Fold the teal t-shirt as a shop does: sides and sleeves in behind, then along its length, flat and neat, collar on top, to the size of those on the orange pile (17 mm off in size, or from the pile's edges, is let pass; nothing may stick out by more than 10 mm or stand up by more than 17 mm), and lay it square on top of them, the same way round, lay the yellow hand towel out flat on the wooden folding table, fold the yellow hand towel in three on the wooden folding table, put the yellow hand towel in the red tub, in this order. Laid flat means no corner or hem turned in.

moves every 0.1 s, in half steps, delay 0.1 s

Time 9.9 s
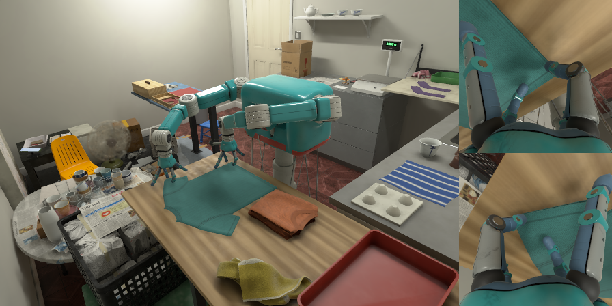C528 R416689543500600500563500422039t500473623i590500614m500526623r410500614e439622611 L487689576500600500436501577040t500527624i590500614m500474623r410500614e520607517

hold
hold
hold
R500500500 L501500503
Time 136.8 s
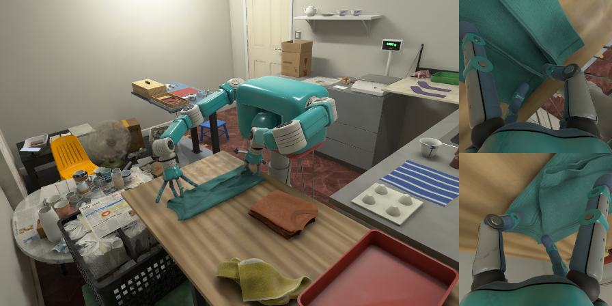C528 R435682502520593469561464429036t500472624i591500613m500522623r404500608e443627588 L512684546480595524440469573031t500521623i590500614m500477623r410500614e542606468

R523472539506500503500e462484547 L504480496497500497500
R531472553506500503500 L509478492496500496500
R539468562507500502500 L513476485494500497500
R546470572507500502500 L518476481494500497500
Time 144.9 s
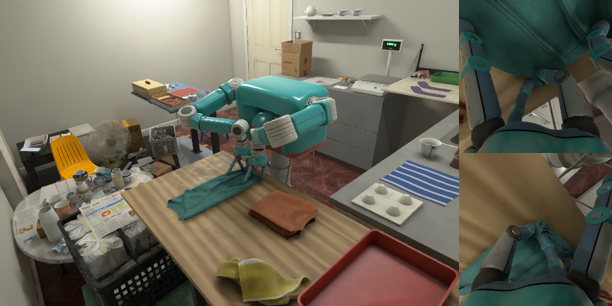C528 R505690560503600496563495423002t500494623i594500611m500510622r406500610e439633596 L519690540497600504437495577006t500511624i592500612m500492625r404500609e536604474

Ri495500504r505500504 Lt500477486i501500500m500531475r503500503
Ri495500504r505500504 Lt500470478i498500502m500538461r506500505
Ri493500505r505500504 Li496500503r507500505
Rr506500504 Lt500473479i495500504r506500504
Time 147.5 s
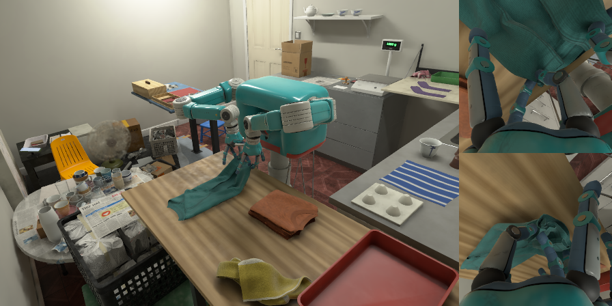C528 R497670554509599490563486423001t500495623i582500619m500509622r425500622e433621601 L512671534492599511437486576001t500508623i582500619m500493624r425500622e548590468

R482478489 L486476485499500501500
R474470486 L480470478
R469466482 L475466474
R465464478501500501500 L471464469
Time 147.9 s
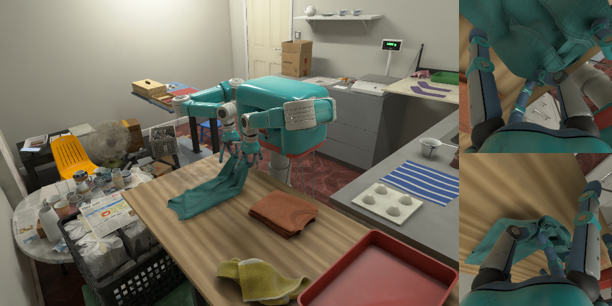C528 R493666551509599490563486423001t500495623i582500619m500509622r425500622e432619603 L509666530491599510437487576001t500508623i582500619m500493624r425500622e550588467

R461466476 L469466466499500499500
R458470473500500503500 L467470465497500500500
R457474472498500504500 L463472463
R454476469498500504500 L462474462497500503500
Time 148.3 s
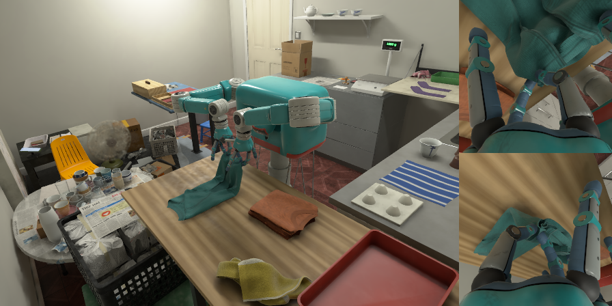C528 R484659546508599490563488423001t500495623i582500619m500509622r425500622e431614604 L501660522492599509437488577001t500508623i582500619m500493624r425500622e553586466

R454478469498500504500 L460478463494500503500
R456482470497500506500 L460482463494500503500e496494504
R459484470497500506500 L460484466496500504500e496494504
R461488470498500504500i502500499 L464486468496500504500
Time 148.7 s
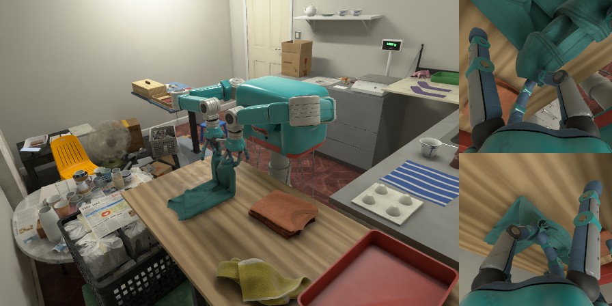C528 R474655539504599488563488424001t500495623i583500619m500509622r425500622e431611604 L492656514490599506437489577001t500508623i582500619m500493624r425500622e553585466

R466490472498500504500 L467490471496500504500
R470494476498500504500 L471494475
R475496482498500504500 L477496481497500503500
R488496490 L488496490
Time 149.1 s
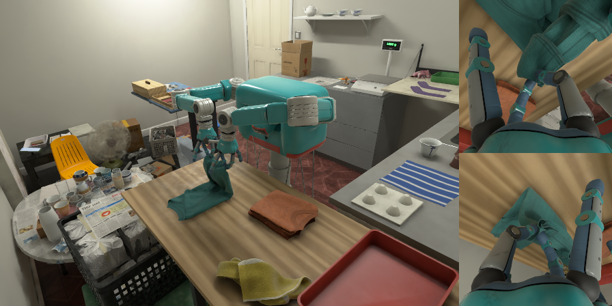C528 R466654532501599488564490424001t500495623i584500618m500509622r425500622e432610603 L484655507488599504438489577001t500508623i582500619m500493624r425500622e552586467

hold
hold
hold
hold
hold
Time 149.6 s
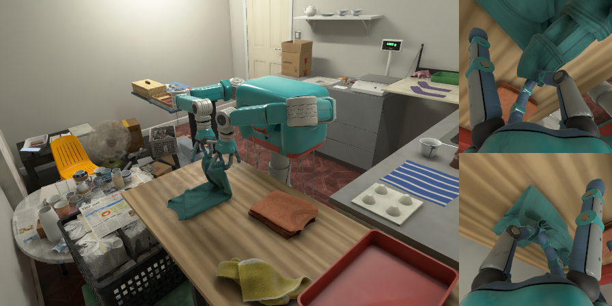C528 R466654532501599487564490424001t500495623i584500618m500509622r425500622e432609603 L484654507487599503438489577001t500508623i582500619m500493624r425500622e551586467

hold
E499502
E498517
E494544
E491572
E489586
E490577
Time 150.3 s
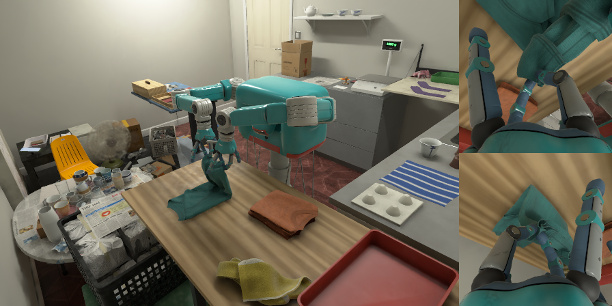C528 R466654532501599487564490424001t500495623i584500618m500509622r425500622e432609603 L484654507487599503438489577001t500508623i582500619m500493624r425500622e551586467

E494550
hold
hold
hold
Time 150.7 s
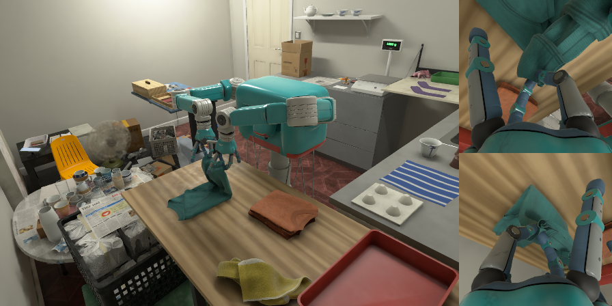C528 R466654532501599487564490424001t500495623i584500618m500509622r425500622e432609603 L484654507487599503438489577001t500508623i582500619m500493624r425500622e551586467

hold
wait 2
E500497
E500479
E502449
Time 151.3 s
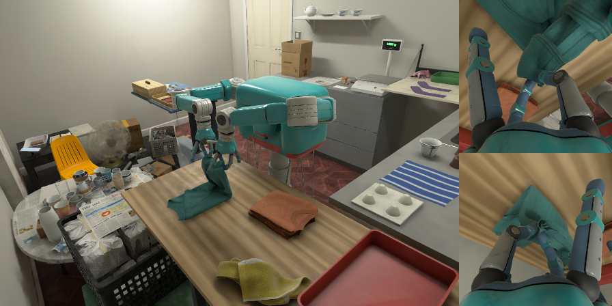C528 R466654532501599487564490424001t500495623i584500618m500509622r425500622e432609603 L484654507487599503438489577001t500508623i582500619m500493624r425500622e551586467

E503418
E503402
E503406
E502431
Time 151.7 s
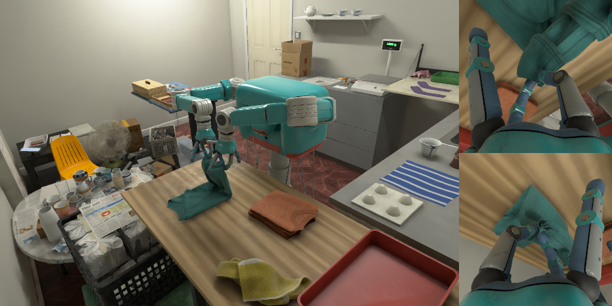C528 R466654532501599487564490424001t500495623i584500618m500509622r425500622e432609603 L484654507487599503438489577001t500508623i582500619m500493624r425500622e551586467

hold
hold
hold
hold
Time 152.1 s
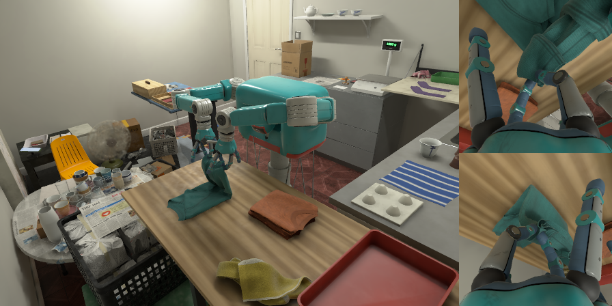C528 R466654532501599487564490424001t500495623i584500618m500509622r425500622e432609603 L484654507487599503438489577001t500508623i582500619m500493624r425500622e551586467

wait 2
R499498501 L500498500
R492500494 L493500493
R482504487499500499500 L483504486
R476508482496498499500 L476506479501500501500
